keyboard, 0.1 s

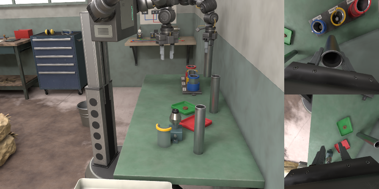R 120 317 1358, 0 100 0, 93 0 37, 42. L 434 368 1729, 0 100 0, 69 0 73, 53. Base. Camera 646, -1 36 93, 100 4 0

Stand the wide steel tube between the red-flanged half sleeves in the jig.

L> a4 r12 w23 x10
